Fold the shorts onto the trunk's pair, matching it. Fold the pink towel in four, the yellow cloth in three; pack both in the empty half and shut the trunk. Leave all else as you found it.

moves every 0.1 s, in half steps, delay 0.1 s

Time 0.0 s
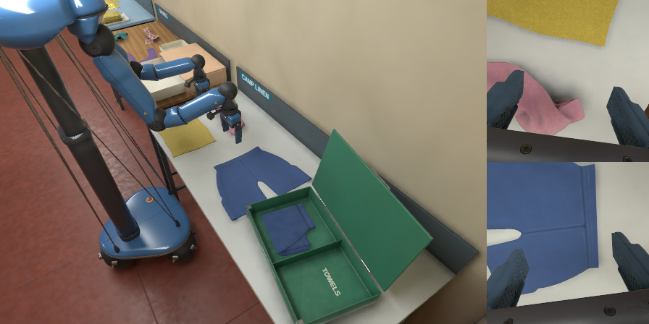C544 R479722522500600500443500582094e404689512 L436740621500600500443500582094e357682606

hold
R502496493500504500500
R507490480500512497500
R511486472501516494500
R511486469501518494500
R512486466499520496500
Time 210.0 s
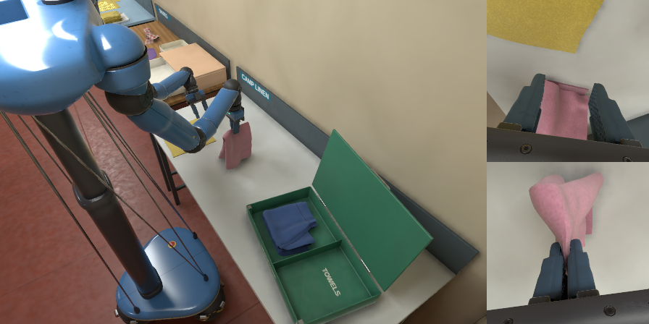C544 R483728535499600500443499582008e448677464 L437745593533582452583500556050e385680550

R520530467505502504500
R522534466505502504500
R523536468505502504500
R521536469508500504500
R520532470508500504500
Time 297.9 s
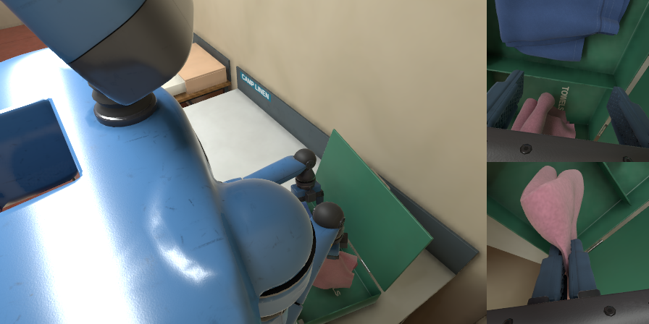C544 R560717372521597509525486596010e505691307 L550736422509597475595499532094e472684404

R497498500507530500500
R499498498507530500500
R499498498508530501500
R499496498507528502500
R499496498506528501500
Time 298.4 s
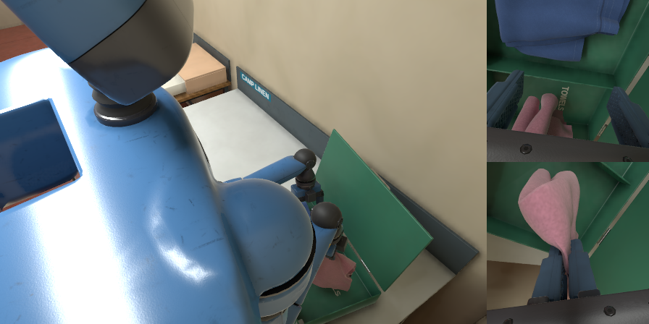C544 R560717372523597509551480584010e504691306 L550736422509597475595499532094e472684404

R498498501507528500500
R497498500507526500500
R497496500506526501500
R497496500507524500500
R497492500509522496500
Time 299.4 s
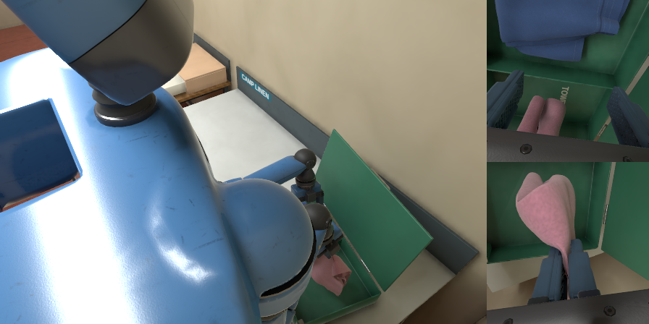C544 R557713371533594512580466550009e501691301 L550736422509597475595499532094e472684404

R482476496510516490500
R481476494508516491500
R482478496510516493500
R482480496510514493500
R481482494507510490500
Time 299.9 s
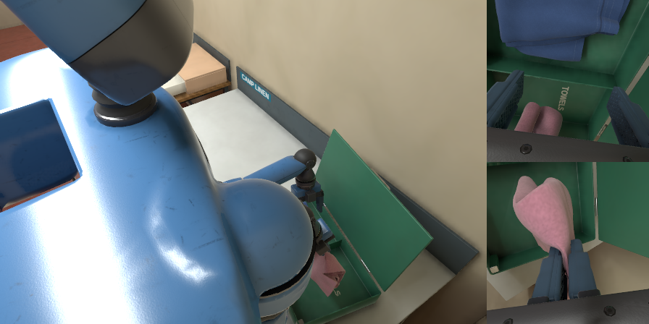C544 R552707370543589515583455533009e499691296 L550736422509597475595499532094e472684404

R481480494506506488500
R480482493506504488500
R478482494506502488500
R477482492503500488500
R476482491503500488500
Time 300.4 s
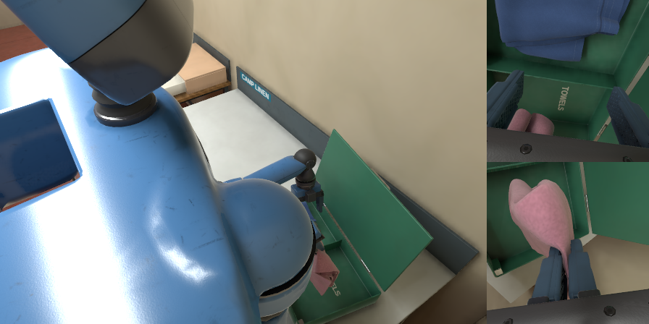C544 R547702369552583518579445526009e498690290 L550736422509597475595499532094e472684404

R476482491504500489500
R474482492504500489500
R473482490505500486500
R474484489503500488500
R485490494502500493500
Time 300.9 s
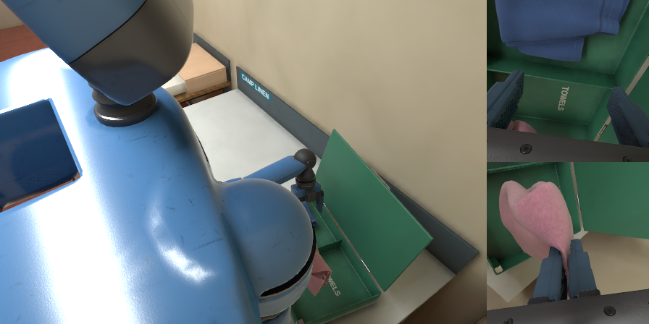C544 R540697366561576521572435524009e500689283 L550736422509597475595499532094e472684404

R496496498
hold
hold
hold
hold
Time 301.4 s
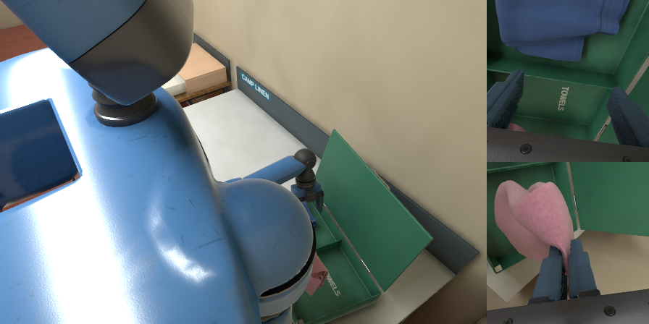C544 R538696366563574521571433523009e501689282 L550736422509597475595499532094e472684404

hold
hold
hold
hold
hold
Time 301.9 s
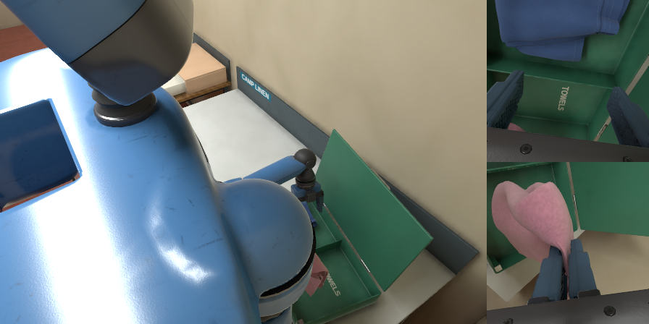C544 R538696365563574521571433523009e501689282 L550736422509597475595499532094e472684404

hold
hold
hold
hold
hold
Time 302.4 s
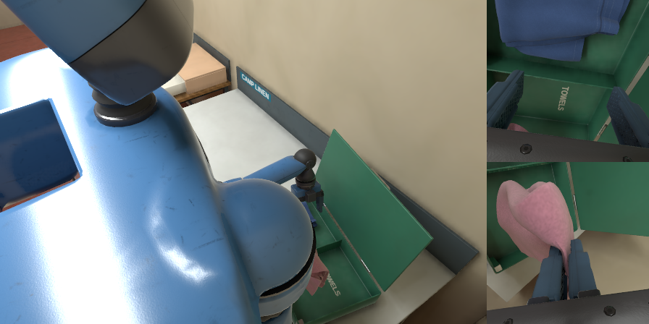C544 R538696366563574521571433523009e501689282 L550736422509597475595499532094e472684404

hold
hold
hold
hold
hold
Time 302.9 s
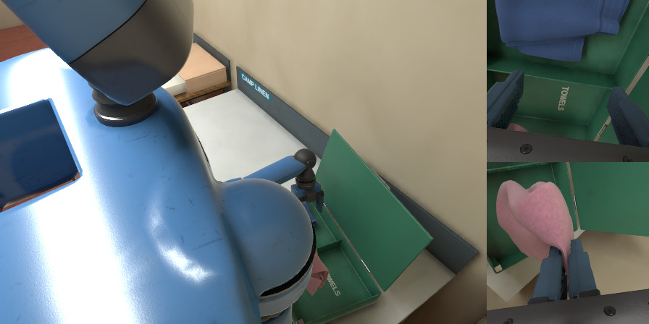C544 R538696366563574521571433523009e501689282 L550736422509597475595499532094e472684404

B499501500
B490503500
R497498500 B476507500
B462511501
B453513501
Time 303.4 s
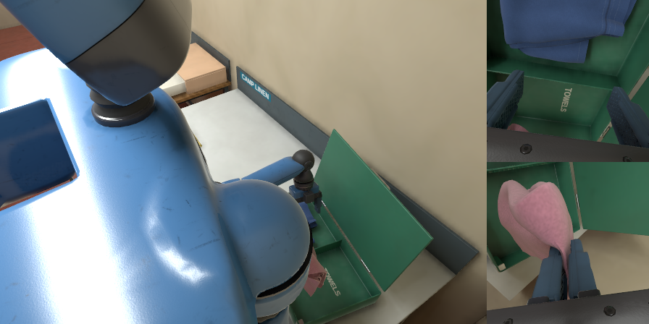C544 R535697365563575521571434524009e496689280 L547737422508597475595500532094e467684403

B448514500
B450514500
B459512500
B472508500
B487504500
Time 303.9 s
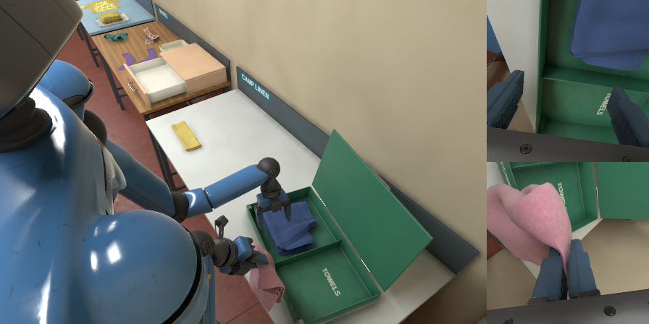C544 R505695355564574522570432523009e471689272 L518735412510597476595498532094e441684394

hold
hold
hold
R496498498
hold
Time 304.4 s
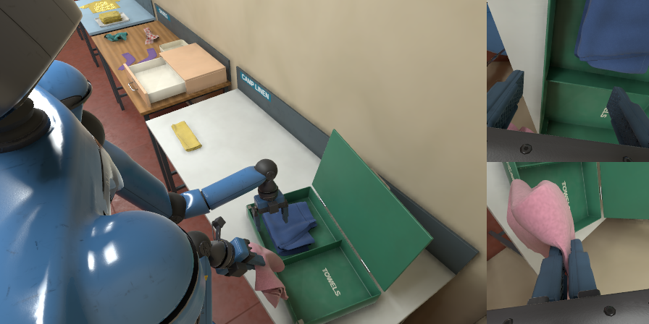C544 R505696355563575521571433524009e468689271 L518736412509597475595500532094e438684393

hold
hold
hold
hold
hold
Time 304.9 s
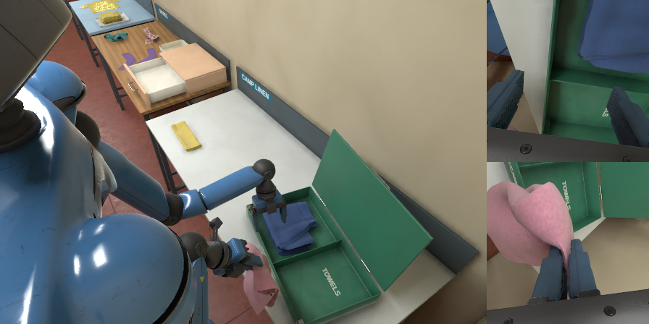C544 R503696354563574522570433524009e468689271 L516736411509597475595499532094e438684393

hold
hold
hold
hold
hold
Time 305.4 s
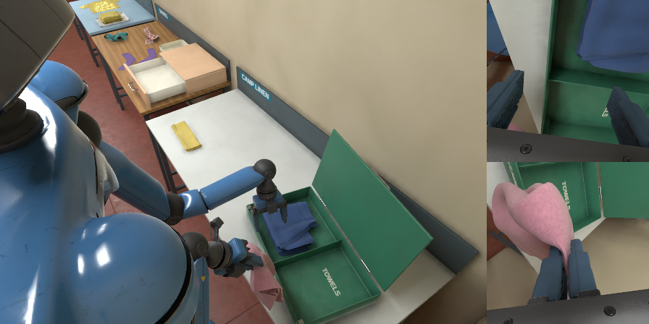C544 R504696354563574522570433523009e468689271 L516736411509597475595499532094e438684393

hold
hold
hold
hold
hold
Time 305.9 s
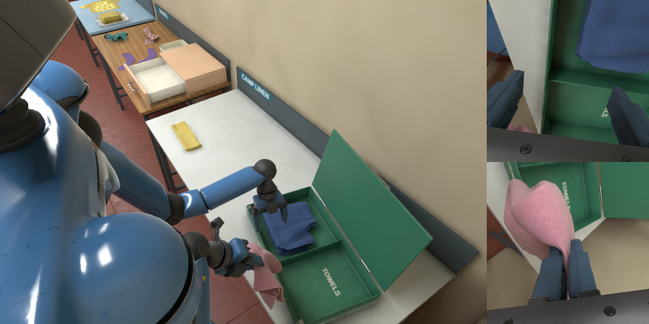C544 R504696355563574521571433524009e468689271 L517736412509597475595499532094e438684393

hold
hold
hold
hold
hold
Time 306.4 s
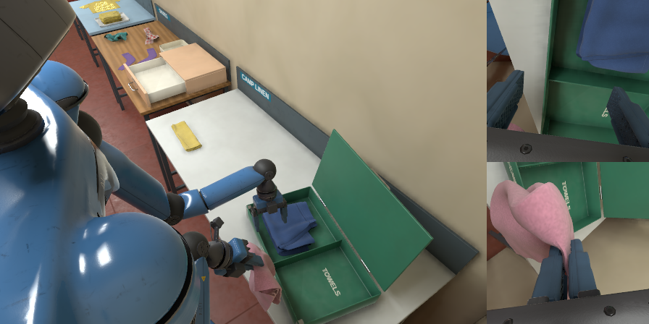C544 R504696355563574521571433524009e468689271 L516736411509597475595499532094e438684393

hold
hold
hold
hold
hold
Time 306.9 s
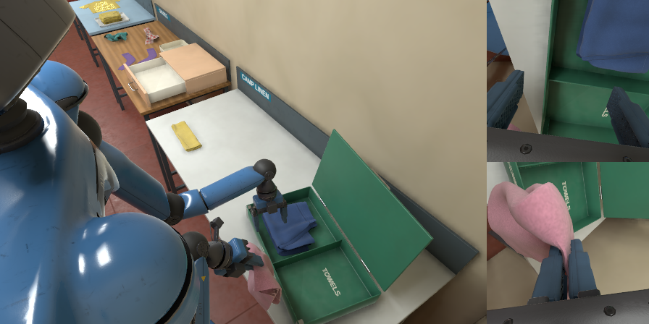C544 R504696355563574521571433524009e468689271 L516736411509597475595499532094e438684393

hold
hold
hold
hold
hold
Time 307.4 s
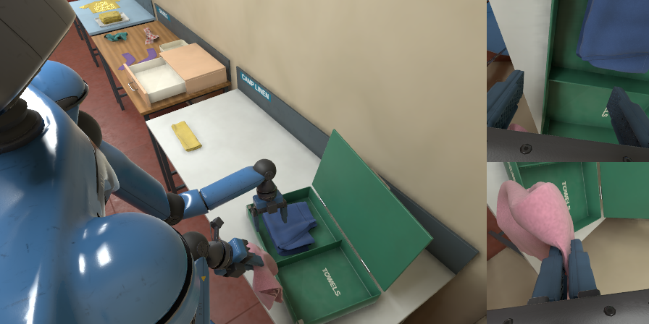C544 R504696355563574521570433524009e468689271 L516736411509597475595499532094e438684393

hold
hold
hold
hold
hold
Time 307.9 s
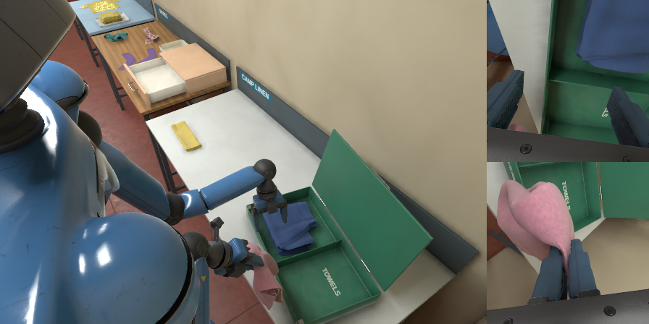C544 R504696355563574521571433524009e468689271 L516736411509597475595499532094e438684393

hold
hold
hold
hold
hold
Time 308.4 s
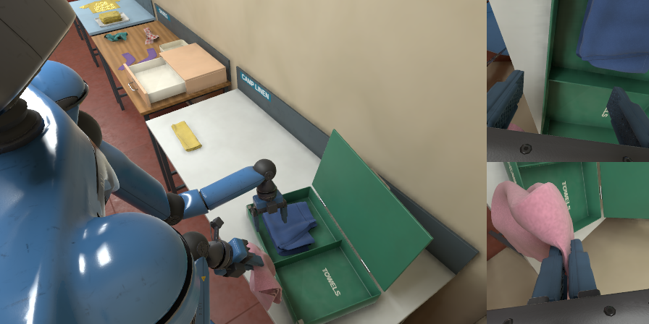C544 R504696355563574521571433524009e468689271 L516736411509597475595499532094e438684393

hold
hold
hold
hold
hold
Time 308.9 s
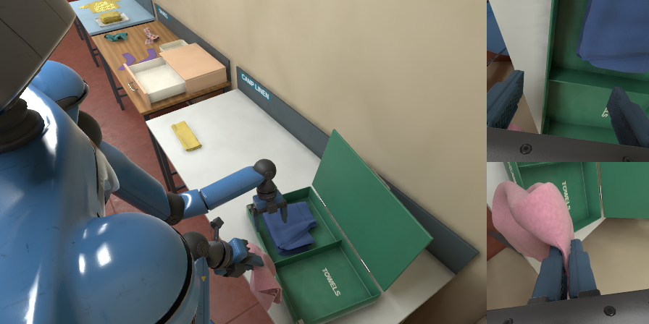C544 R504696355563574521571433524009e468689271 L516736411509597475595499532094e438684393

R499508498498500504500
R497518500497500510500
R498520501497500510500
R500520500496500511500
R500522500495500514500
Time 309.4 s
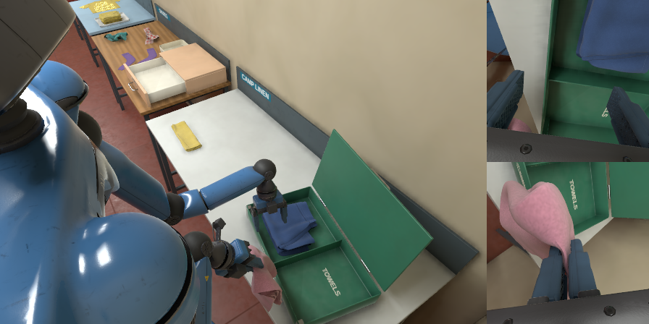C544 R504699355559578520574437525009e467689271 L516736411509597475595499532094e438684393

R498524501495500514500
R498524501495500514500
R500526500496500515500
R501528502495500516500
R501530502495500516500
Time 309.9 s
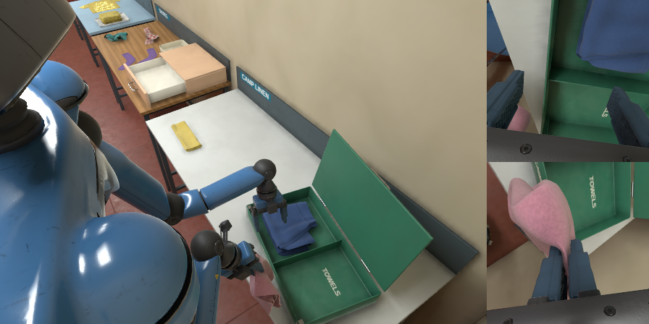C544 R504706355549586516581448527009e465689273 L516736411509597475595499532094e438684393

R504532502495500516500
R507534502494500519500
R510536503493500520500
R512536503493500520500
R516536505495500516500
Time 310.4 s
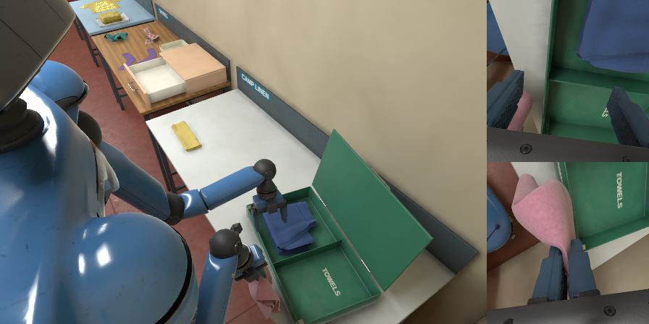C544 R505715355534594511589465530009e464690278 L516736411509597475595499532094e438684393

R520534507495500514500
R526534508495500514500
R531532511495500514500
R536532511495500514500
R540530513497500512500
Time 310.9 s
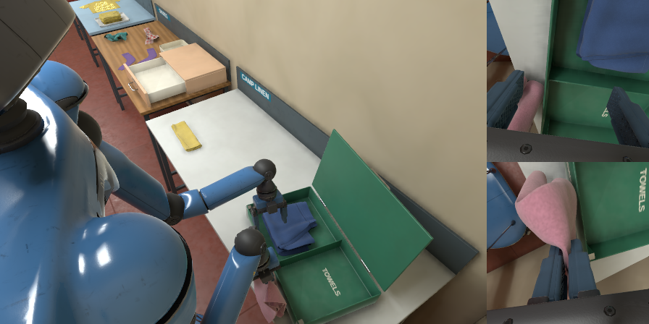C544 R512726358520598507593479531009e465691286 L516736411509597475595499532094e438684393

R538530514497500512500
R537530512496500511500
R537528512496500511500
R538526514497500510500
R540526513498500507500
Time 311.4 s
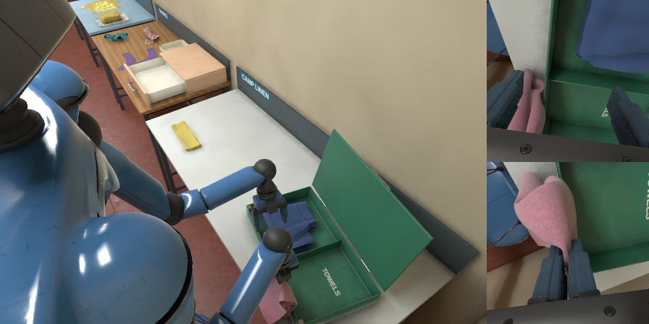C544 R523734361509600503594491532009e472691296 L516736411509597475595499532094e438684393

R538524511498500507500
R534522512498500507500
R534524512499500506500
R531524511499500506500
R529524508498500504500
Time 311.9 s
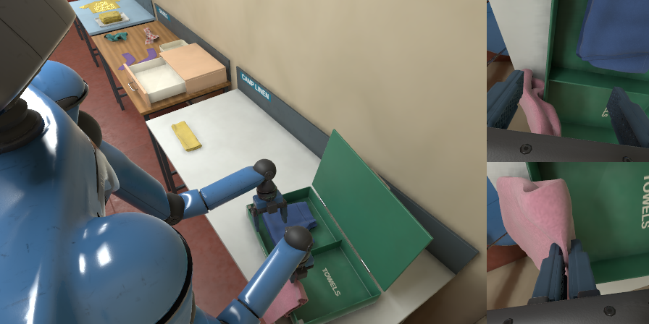C544 R533741365502600501595498532009e479689304 L516736411509597475595499532094e438684393

R526524508
R523524508
R522522509
R520522507
R519522506
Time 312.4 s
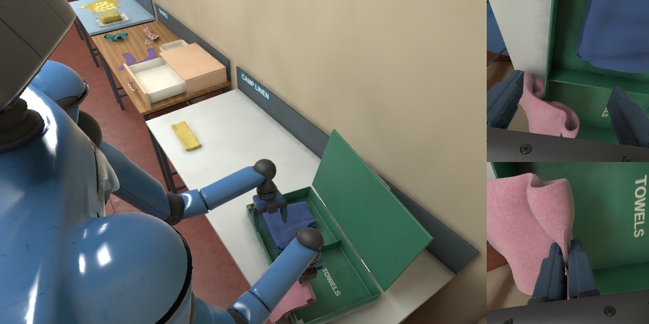C544 R540748367500600500595500532009e485687309 L516736411509597475595499532094e438684393

R518522507
R516522505
R515522504
R514520505
R511518504
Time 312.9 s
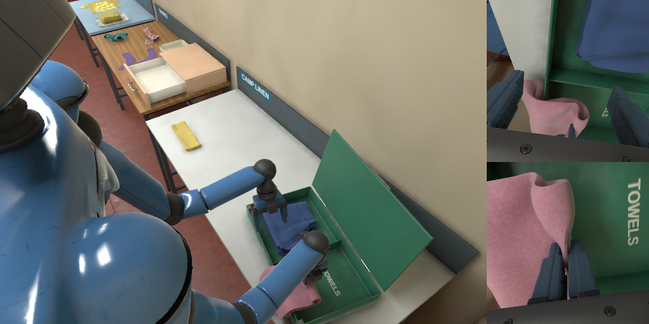C544 R545755369500600500595500532009e489685312 L516736411509597475595499532094e438684393

R507512502
hold
hold
hold
hold
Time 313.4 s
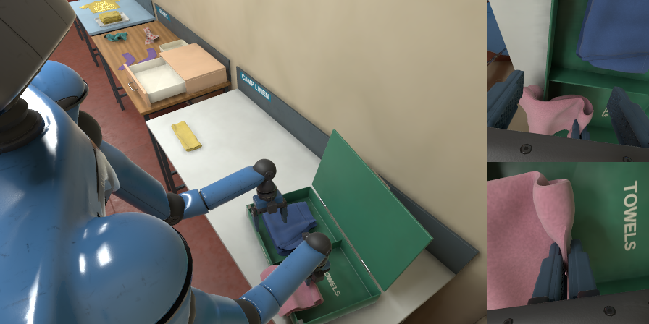C544 R547758369500600500595500532009e491685314 L516736411509597475595499532094e438684393

hold
hold
hold
R506506501
R512512503
